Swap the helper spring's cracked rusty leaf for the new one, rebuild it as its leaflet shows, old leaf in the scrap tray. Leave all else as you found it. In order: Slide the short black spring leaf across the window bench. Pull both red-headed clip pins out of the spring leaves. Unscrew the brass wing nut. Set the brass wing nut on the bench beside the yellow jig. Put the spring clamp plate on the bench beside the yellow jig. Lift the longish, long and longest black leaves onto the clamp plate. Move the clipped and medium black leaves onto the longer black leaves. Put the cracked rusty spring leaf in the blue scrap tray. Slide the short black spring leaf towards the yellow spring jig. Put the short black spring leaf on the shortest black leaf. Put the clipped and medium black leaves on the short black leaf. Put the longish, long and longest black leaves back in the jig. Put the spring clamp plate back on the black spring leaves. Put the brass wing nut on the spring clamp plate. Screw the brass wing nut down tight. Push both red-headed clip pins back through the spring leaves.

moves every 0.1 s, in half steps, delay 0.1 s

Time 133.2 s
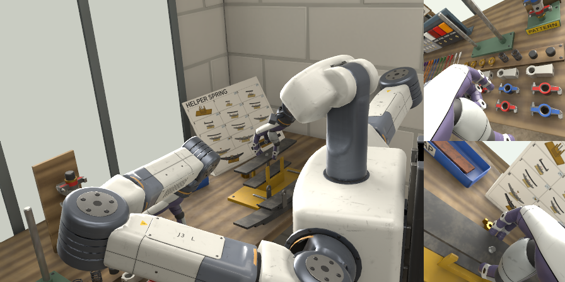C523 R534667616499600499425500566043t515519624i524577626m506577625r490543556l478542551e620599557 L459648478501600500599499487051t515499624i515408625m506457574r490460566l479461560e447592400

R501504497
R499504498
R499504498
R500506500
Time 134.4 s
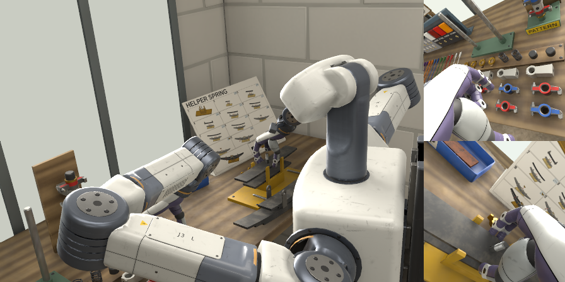C523 R534674616499600499425500566043t515519624i523577626m506577625r490543556l478542551e619600559 L459648478501600500599499487051t515499624i515408625m506457574r490460566l479461560e447592400

R499504498
R499504498
R501506497
R502506499t503542484
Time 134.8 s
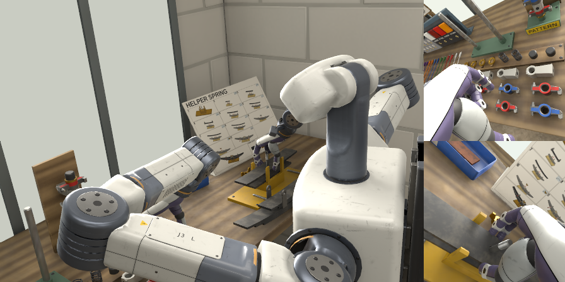C523 R534677616499600499425500566043t515519624i523577626m506577625r490543556l478542551e619601559 L459648478501600500599499487051t515499624i515408625m506457574r490460566l479461560e447592400

R499506498
R499504498
R499504498
R499506498
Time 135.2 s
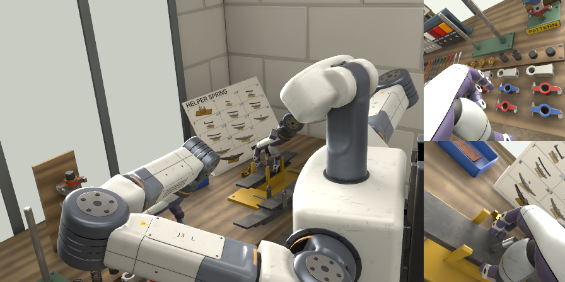C523 R534679616499600499425500566043t514519624i523577625m506577625r490543556l478542551e618601560 L459648478501600500599499487051t515499624i515408625m506457574r490460566l479461560e447592400

R499506498
R502504499
R502502499
hold
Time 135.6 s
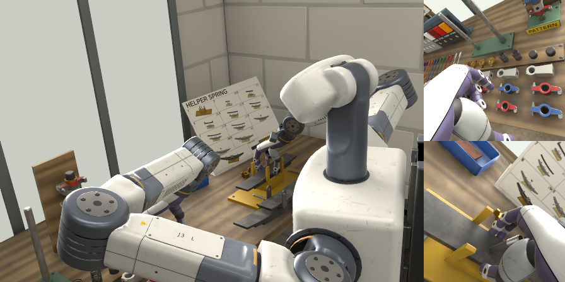C523 R534681616499600499425499566043t514519624i523577625m506577625r490543556l478542551e618602560 L459648478501600500599499487051t515499624i515408625m506457574r490460566l479461560e447592400

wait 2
R501502497t502527493i499486497m500487496
Rt500505500i500498500m500498500
Rt500498500i500502500m500502500
Rt500497500i500504500m500503500
Rt500490499i500507500m500507500r500499501l500499501
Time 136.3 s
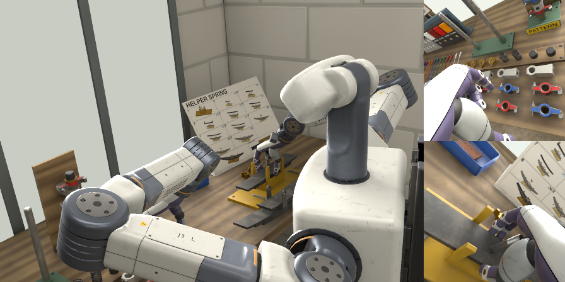C523 R534681616499600500425499566047t514517625i524579626m506579626r490543556l478542551e618601560 L459648478500600500599499487051t515499624i515408625m506457574r490460566l479461560e447592400

R500502500t501485499i500513499m500514499r500499502l500498504
Rt501490500i500507500m500509500r500498506l500499503
Rt501497500i500501500m500501500r500499504l501498503
Rr500497504l501499504
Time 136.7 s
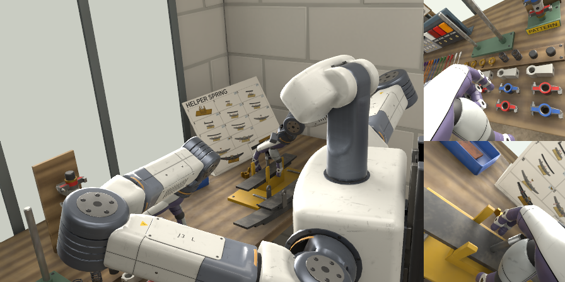C523 R534682616499600499425500566072t515504624i524590625m506591625r490541560l478540555e617602560 L459648478501600500599499487051t515499624i515408625m506457574r490460566l479461560e447592400

Rt500502500i500498500r500499505l501499504
R500498500l500501503
R500494500l500500502
R500486500
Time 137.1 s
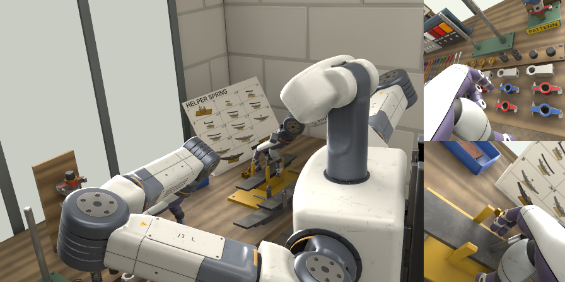C523 R534681616499600499425500566067t515506624i524588625m506588625r490540565l479539559e618602560 L459648478500600500599499487051t515499624i515408625m506457574r490460566l479461560e447592400

R500474500
R500460500
R499440498
R499426498502502499500
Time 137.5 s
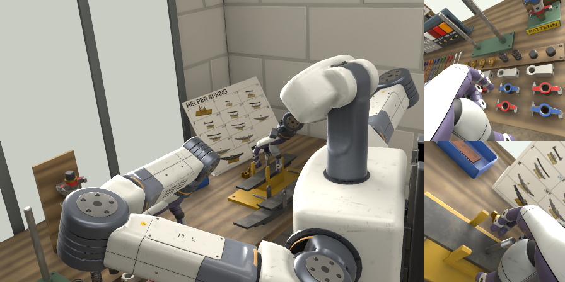C523 R534675616499600499425500566067t515506624i524588625m506588625r490540566l478539560e619600558 L459648478500600500599499487051t515499624i515408625m506457574r490460566l479461560e447592400

R497418499
R497424499
R500444500499500498500
R501464502
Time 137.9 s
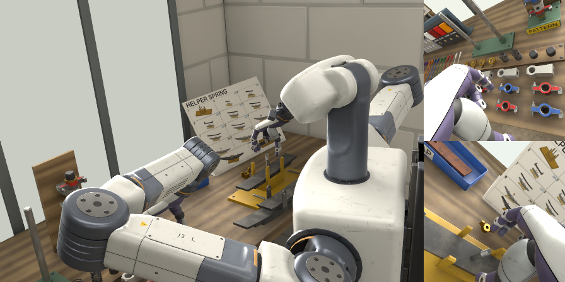C523 R534661616499600500425499567067t515506624i524588625m506588625r490540566l478539560e621598556 L459648478500600500599500487051t515499624i515408625m506457574r490460566l479461560e447592400

hold
R498496501
hold
hold
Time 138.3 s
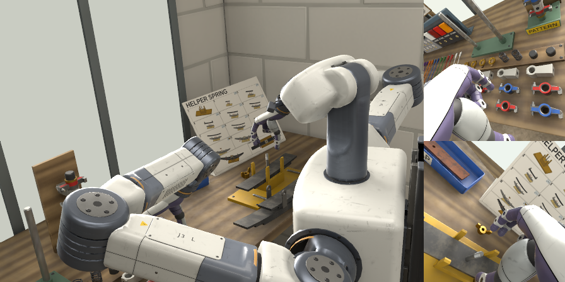C523 R534656616500600500425500567067t515506624i524588625m506588625r490540566l478539560e621598556 L459648478500600500599499487051t515499624i515408625m506457574r490460566l479461560e447592400

hold
hold
hold
R501502502
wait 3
B500500498
B500500490
